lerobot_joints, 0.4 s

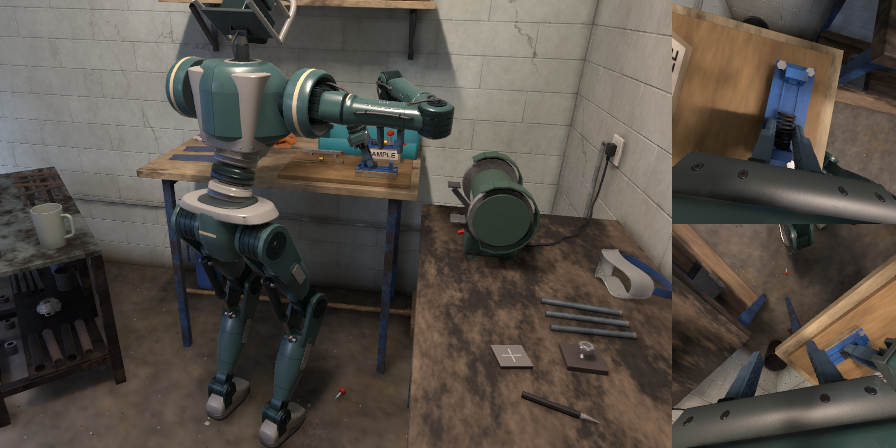R joints 74 81 -64 132 -91 95 -121, 344 -320 995, 12 -2 -99, 16 99 0, 60. L joints 58 -12 -60 67 -132 82 -7, 479 -188 889, 13 -38 -91, -94 -33 1, 24. Torso joints 390. Base. Camera -1084 -929 1424, 79 45 -41, 50 -87 2
{"right_j1.pos": 73.6, "right_j2.pos": 81.3, "right_j3.pos": -64.2, "right_j4.pos": 132.1, "right_j5.pos": -91.5, "right_j6.pos": 95.0, "right_j7.pos": -120.9, "right_grip.pos": 55, "left_j1.pos": 57.6, "left_j2.pos": -12.0, "left_j3.pos": -60.3, "left_j4.pos": 66.7, "left_j5.pos": -132.0, "left_j6.pos": 81.8, "left_j7.pos": -6.7, "left_grip.pos": 21, "t1.pos": 389.5, "forward.pos": 0.0, "left.pos": 0.0, "turn_left.pos": 0.0}

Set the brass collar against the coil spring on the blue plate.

{"right_j1.pos": 73.6, "right_j2.pos": 81.2, "right_j3.pos": -64.2, "right_j4.pos": 132.1, "right_j5.pos": -91.5, "right_j6.pos": 95.0, "right_j7.pos": -120.9, "right_grip.pos": 55, "left_j1.pos": 57.6, "left_j2.pos": -12.1, "left_j3.pos": -60.3, "left_j4.pos": 66.7, "left_j5.pos": -132.1, "left_j6.pos": 81.7, "left_j7.pos": -6.7, "left_grip.pos": 40, "t1.pos": 389.5, "forward.pos": 0.0, "left.pos": 0.0, "turn_left.pos": 0.0}
